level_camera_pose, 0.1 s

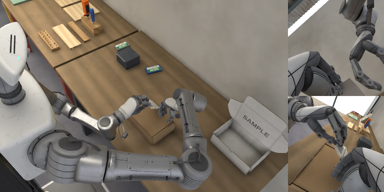R 134 1030 712, -13 99 -9, -63 -1 78, 29, tips 15 28 134, 25 74 135, 6 74 135, -12 74 131. L 40 988 763, 66 50 56, -38 86 -33, 0, tips 18 -45 134, 25 -56 136, 6 -58 135, -11 -50 130. Base. Camera 1176, 2 77 64, 100 -3 0
R533758428487599491437499578029t500500500i500500500m500500500r500500500 L510747441566550556462586467000t500500500i500500500m500500500r500500500 B500500500

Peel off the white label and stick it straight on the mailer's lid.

L510748441t495484494i498512495m500505498r500499500
